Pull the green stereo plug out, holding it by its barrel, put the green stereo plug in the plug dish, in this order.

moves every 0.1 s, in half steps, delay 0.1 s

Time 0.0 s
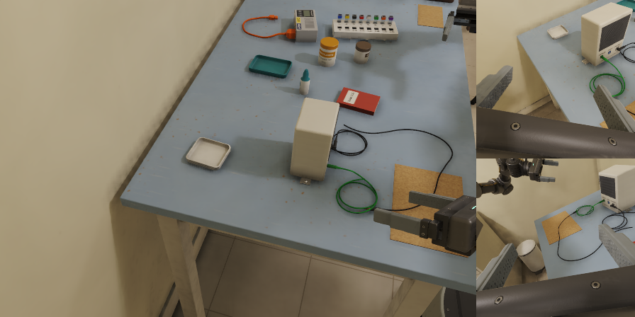C546 R639634470453519414414513550110e739626533 L562637352431540560572538558110e617634254

hold
Le501486494
Le504466483
Le505450479
Le507446477
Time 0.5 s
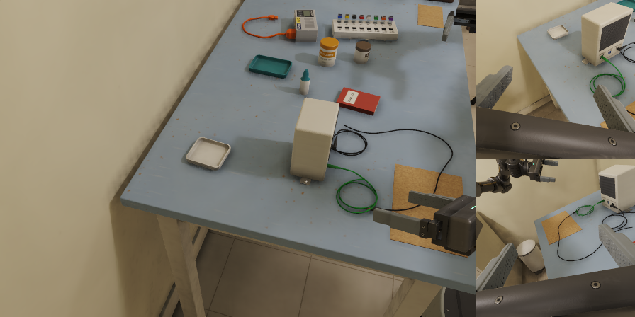C546 R639634470453519414414513550110e739626533 L562637352431540560572538558110e618631253

Le507448479
Le506450483
Le504452487
Le504450489
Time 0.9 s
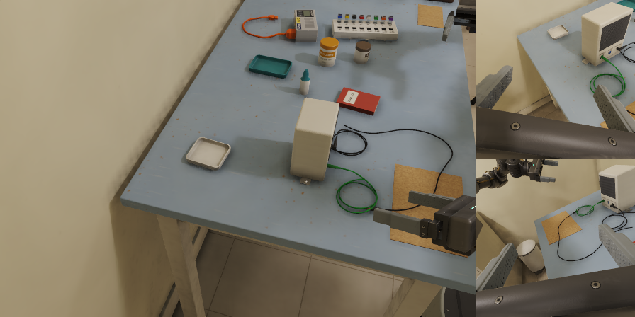C546 R639634470453519414414513550110e739625533 L562637352430540560572538558110e619621249

Le503456490
Le503458493
Le501458494
Le501456496
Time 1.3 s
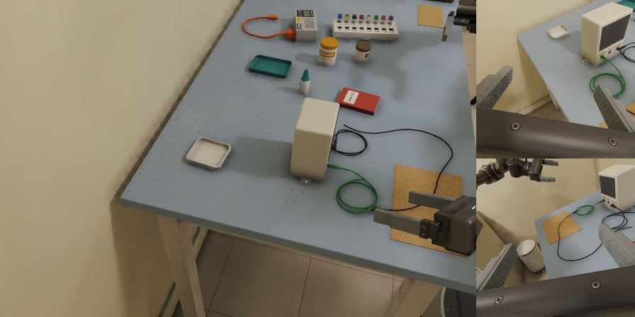C546 R639634470453519414414513550110e739626533 L562637352431540560572538558110e619612247

Le500456498
Le500458500
Le500460502
Le501456504
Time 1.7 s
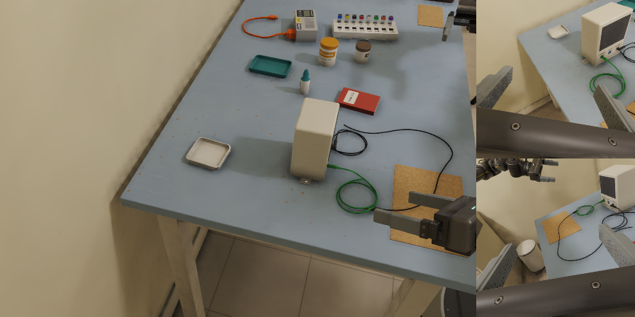C546 R639634470453519414414513550110e739625533 L562637352431540560572538558110e619603247

Le499460506
hold
hold
hold
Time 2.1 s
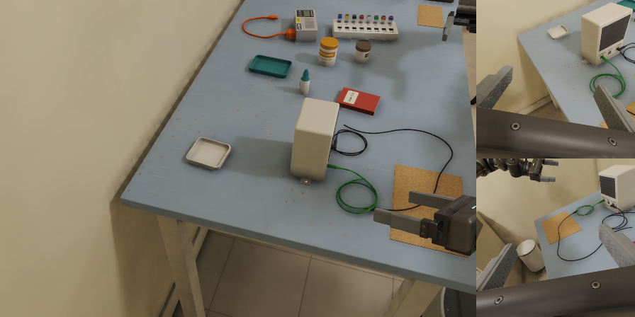C546 R639634470453519414414513550110e739626533 L562637352431540560572538558110e620596247

hold
B506500495
B520500484
B535499472
R491506506 L489506506 B545499464
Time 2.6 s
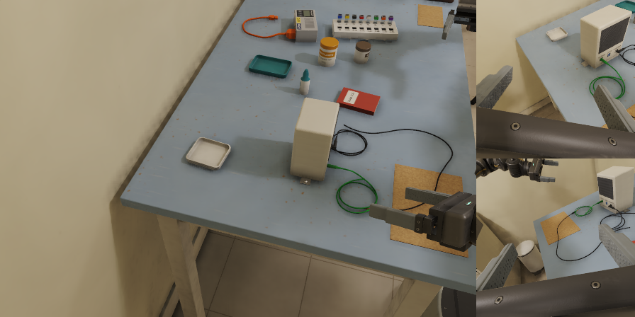C546 R637633473450519416416512553110e738626534 L557636358432540562574538556110e606596254

B548498462
B543499466
B532499475
B515500488
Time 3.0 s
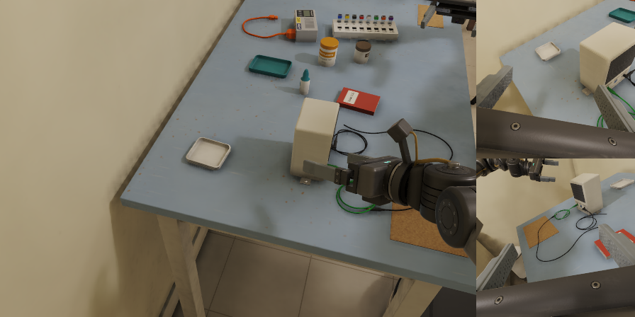C546 R629634486442519421422513561110e737626535 L538638380439540568579538548110e581596268

R505496494 L507496494
hold
hold
hold
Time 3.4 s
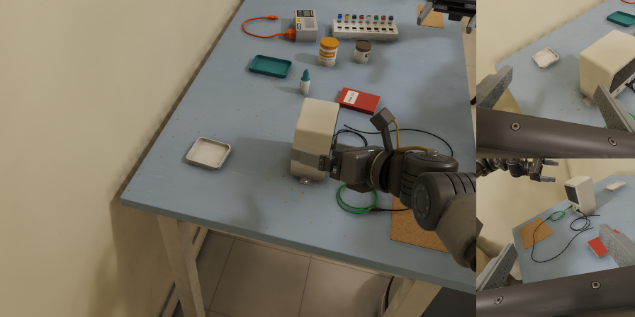C546 R628634488440519422423513562110e736626536 L535637384440540570580538547110e575596272

hold
hold
hold
hold
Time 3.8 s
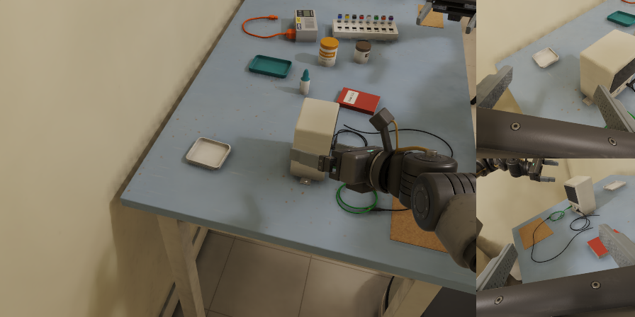C546 R628634489440519422423513562110e736626536 L535637384440540570580538547110e576596272

hold
L498506501501496498500
L500514500500492494492
L501524498500484485500
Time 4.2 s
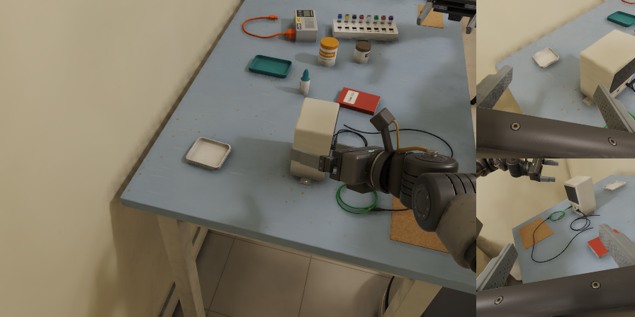C546 R628634489440519422423513562110e736626536 L535638384440540569580537547110e575596272

L499530498500478481483
L499532498501474477500
L501530498503470474489
L503530497503468474500
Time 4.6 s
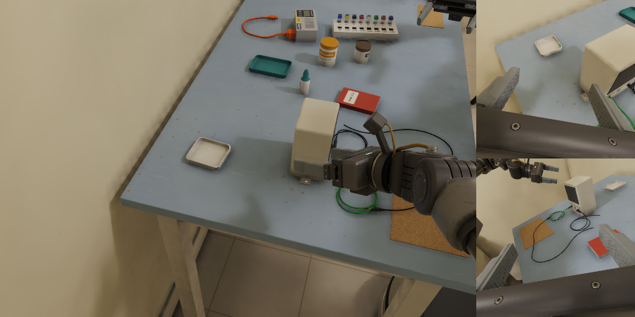C546 R628634489440519422423513562110e736626536 L535643384437547561577527558093e571593278

L505528496501468475488
L505526496500470473500
L507524496500470473488e483432589
L510524497500468473500
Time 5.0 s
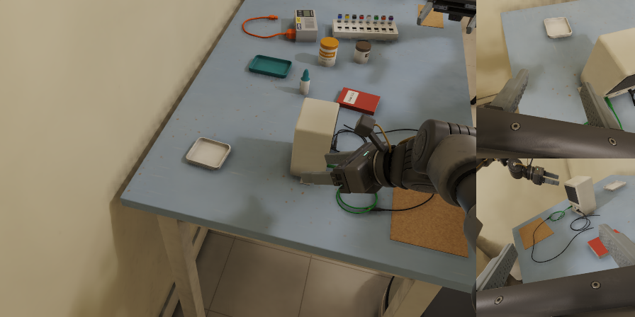C546 R628634489440519422423513562110e736626536 L536649383435558549567513573070e566583292

L513524496501468475490
L516522497501468475500
L518522499500468473491
L524522503502468472500
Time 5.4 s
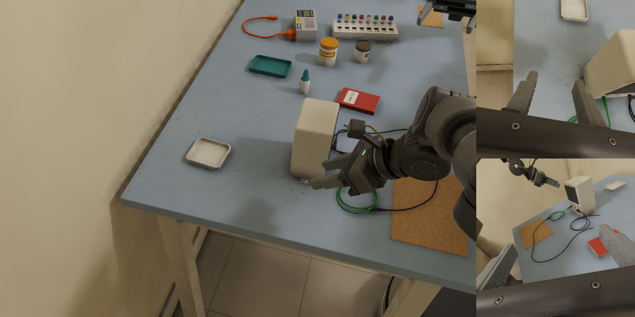C546 R628634489440519422423513562110e736626536 L538654382437569535551502586048e564572308

L532522509503470474494
L549524525500476481500
L562528544500484487500e503478618
L567532567e505488639
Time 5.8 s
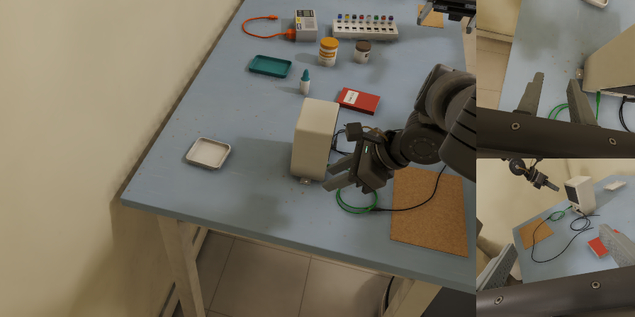C546 R628634488440519422423513562110e736626536 L545658384444579525532494594032e564567322

L559534582499498496500e512500643
L545530580e516510629
L531528568500500500497e513514596
L518520547e509514562
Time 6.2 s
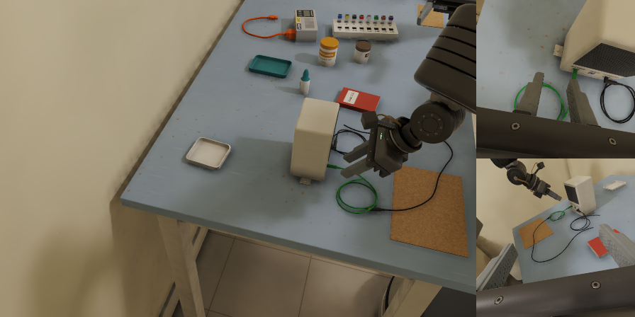C546 R628634489440519422423513562110e736626536 L556664399445581522529493595032e566566350

L509514531
L505506515
hold
hold
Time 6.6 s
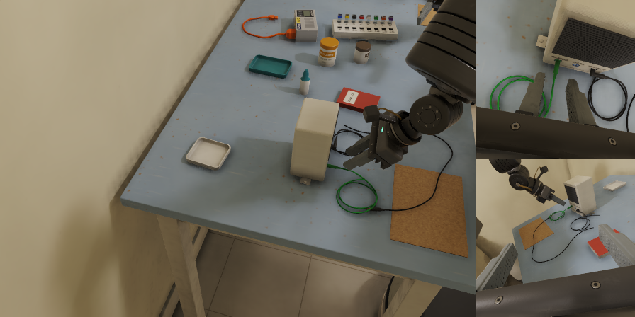C546 R628634489440519422423513562110e736626536 L559668406445581523529493595029e567568359

hold
hold
hold
L494508502
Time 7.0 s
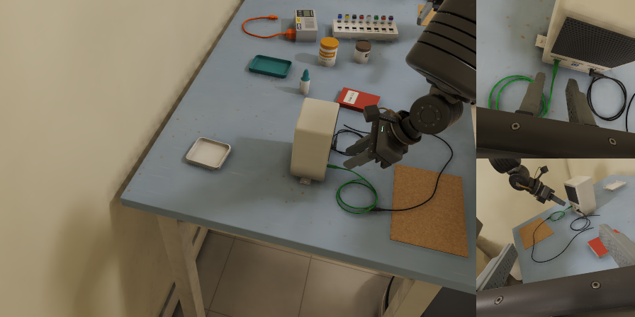C546 R628634489440519422423513562110e736626536 L559667406445581523529493595029e567568359

L487516504500500500496
L481528506
L477534507500500500493
L478534509
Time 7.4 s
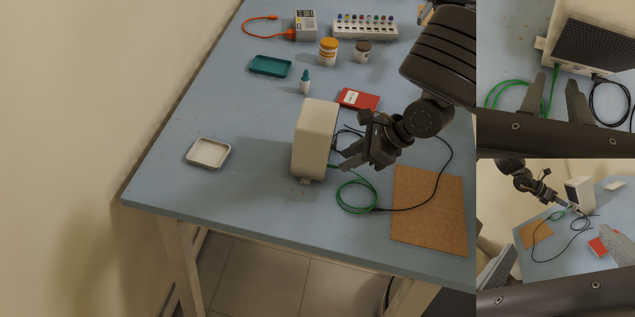C546 R628634489440519422423513562110e736626536 L556671407445581523529493595023e566572359

L480530508502500499496
L483522507
L489514504
L494506502
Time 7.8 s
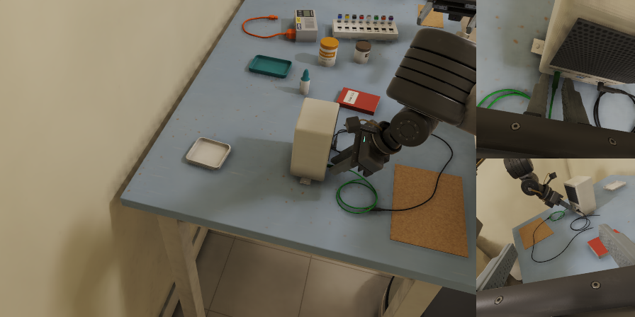C546 R628634489440519422423513562110e736626536 L552677409446581523529492595018e563578358

hold
hold
L502500499500500500481
hold
hold
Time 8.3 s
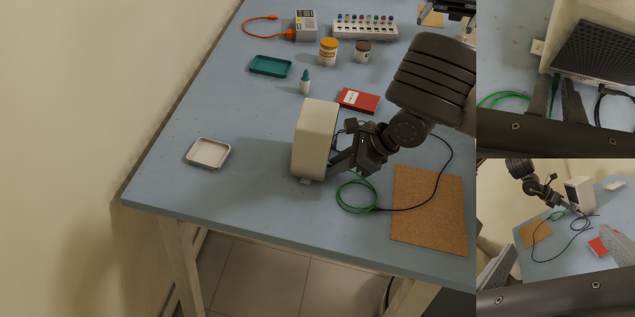C546 R628634489440519422423513562110e736626536 L552677409446581523529492595010e563579357

hold
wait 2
L504500499
L508500498
L515500495
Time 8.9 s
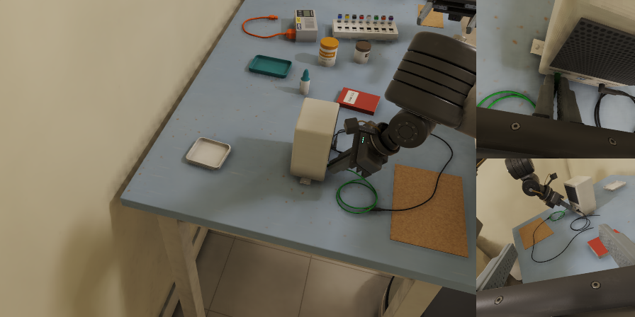C546 R628634489440519422423513562110e736626536 L552677409445580523529492595007e563579358

L523500493
L529500491
L529500491
L523500493
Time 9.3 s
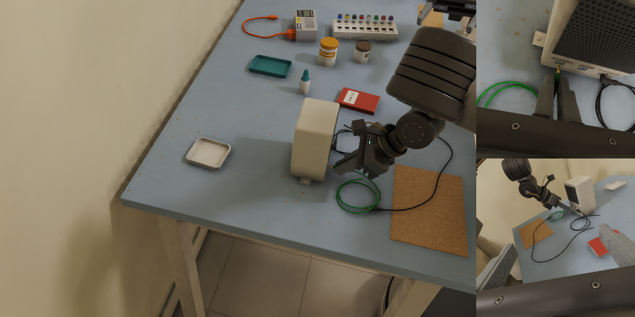C546 R628634489440519422423513562110e736626536 L556677408445581523529492595007e563579359

L517500495
L509500495
hold
hold
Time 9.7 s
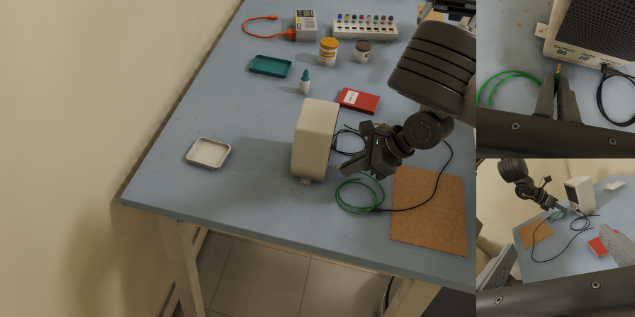C546 R628634489440519422423513562110e736626536 L559677407446581523529492595007e564578362

hold
L501488496e506482498
L501470489
L499444477
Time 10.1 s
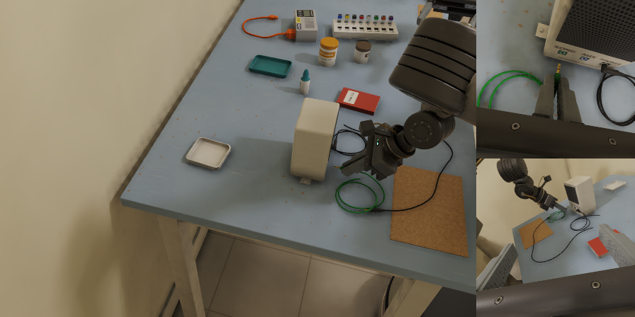C546 R628634489440519422423513562110e736626536 L559675406446581523529492595007e565575361

L496422466
L491406457
L486400454
L477398453e526424394
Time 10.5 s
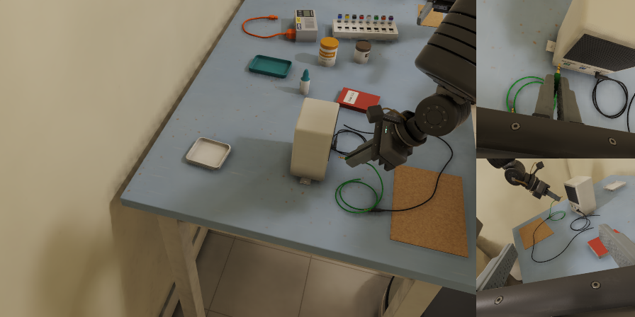C546 R628634489440519422423513562110e736626536 L558660399445581523529492595007e567565351

L467400454
L450408459
L429422467
L408448486500502500500
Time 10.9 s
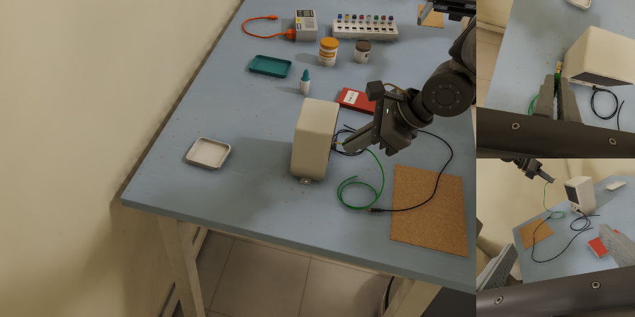C546 R628634489440519422423513562110e736626536 L550641391446581523529492595007e572552329

L394472507499504502500e488524462
L389496528499506504500e479532500
L391510542500506506500e473538521
L396522551500508506500e469544537
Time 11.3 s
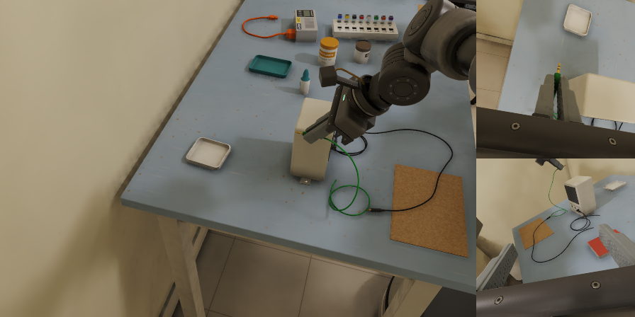C546 R628634489440519422423513562110e736626536 L529636393446580524532493594007e570556319

L400530556500510506500e470548547
L404536561500512508500e472550552
L409540564499512509500e474552560
L412542567499512509500e476554566
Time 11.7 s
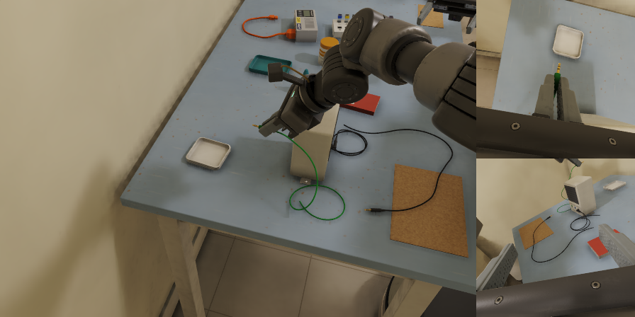C546 R628634489440519422423513562110e736626536 L509642404445579527539495592007e564565328

L416546568500512508500e479558569
L418554567500512508500
L422560566500512508500e484582570
L431566561500510508500e488588569
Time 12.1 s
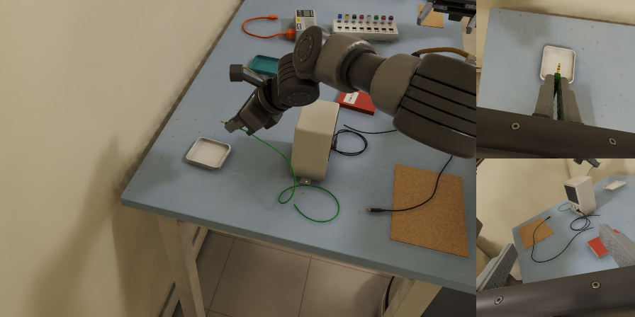C546 R628634489440519422423513562110e736626536 L492651417443576531546498589007e560576342

L442572551500508506500
L459570536500506506500
L474564525
L487550512
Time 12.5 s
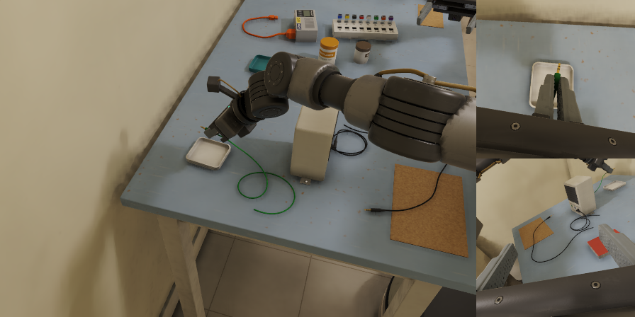C546 R628634489440519422423513562110e736626536 L481664425442574534551500586007e559592354

L497534505501502502500
L501518502
hold
hold
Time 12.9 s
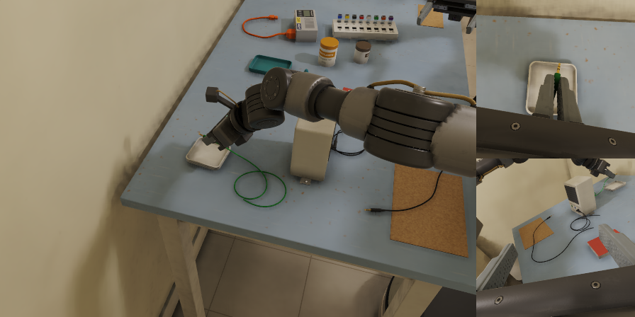C546 R628634489440519422423513562110e736626536 L480670427442574535552500585007e558598357

hold
L496510501499500498500
L493518504499500496500
L490532507498500492500
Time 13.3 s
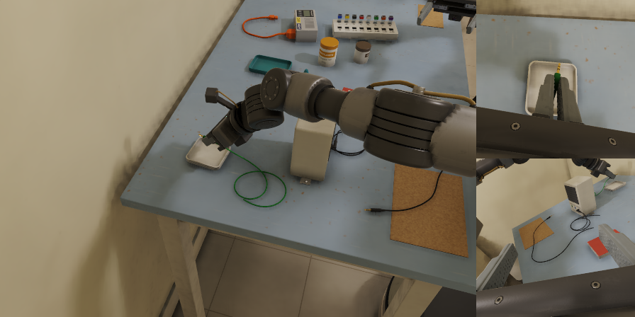C546 R628634489440519422423513562110e736626536 L480672427443575535552500585007e559600359

L490538507495498491500
L493540504
L497532503497500497500
L498524501
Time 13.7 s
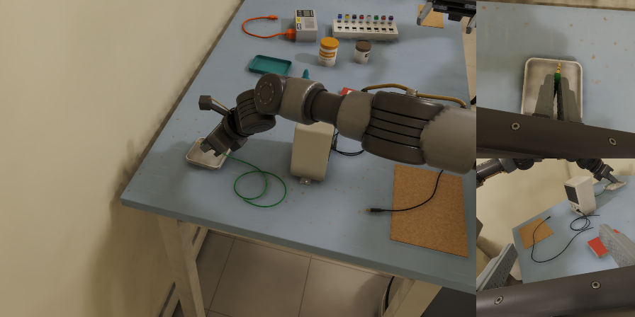C546 R628634489440519422423513562110e736626536 L478679428446578533551500586007e561606365

L499514498
L500508500
hold
hold
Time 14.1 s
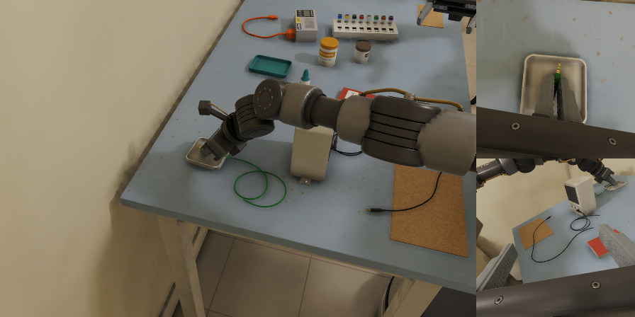C546 R628634489440519422423513562110e736626536 L478682428447578532552500586007e562609367

hold
L499500498500500500517
hold
hold
hold
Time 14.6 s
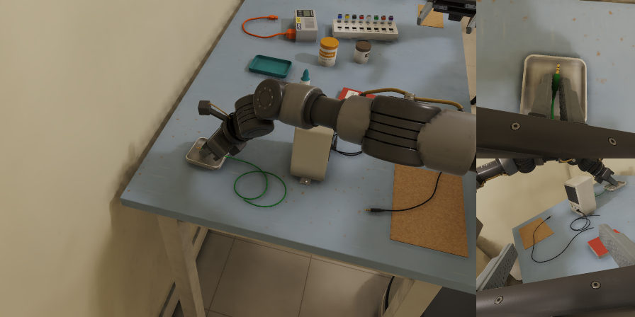C546 R628634489440519422423513562110e736626536 L478682428447578532552500585019e562610367

L502498499
L504488499
L504476499500500500510
L509456495502500501500
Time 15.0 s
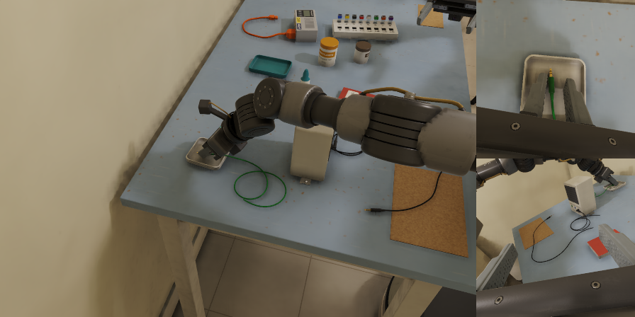C546 R628634489440519422423513562110e736626536 L478679428447578532552500586034e561607366

L515438489503500503540
L526416482504500507540
L535406479505500509540
L537412478507500508540
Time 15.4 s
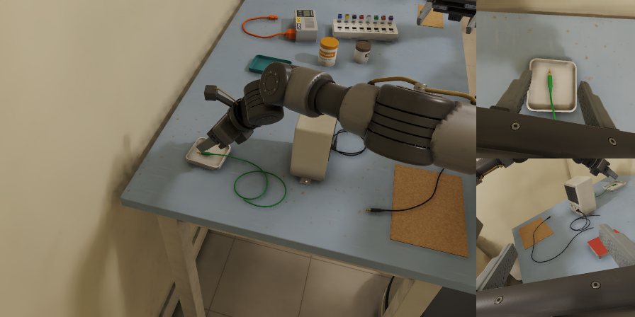C546 R628634489440519422423513562110e736626536 L482667426444575534552500586069e559598358

L533428479507500508536e498438444
L524452484
L516468491
L507486496500500500500
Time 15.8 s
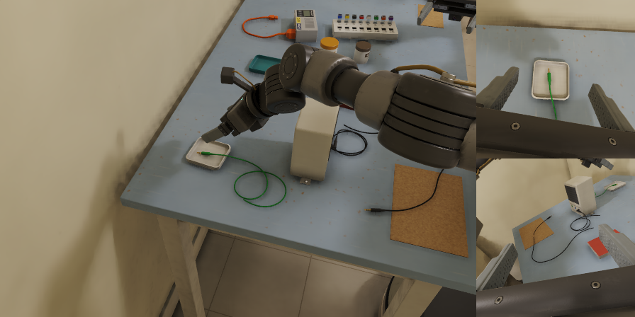C546 R628634489440519422423513562110e736626536 L488654422440571536552500586102e558585345

hold
L500500500
hold
hold
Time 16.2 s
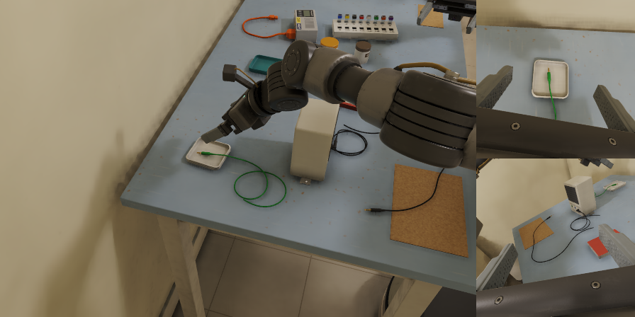C546 R628634489440519422423513562110e736626536 L489653422440571536552500586110e558583344

hold
hold
hold
hold
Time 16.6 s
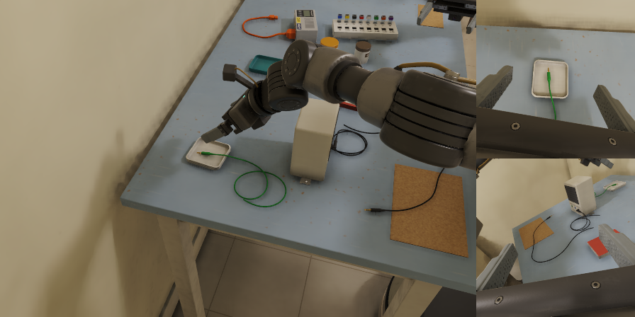C546 R628634489440519422423513562110e736626536 L489653422440571536552500586110e558583345

done
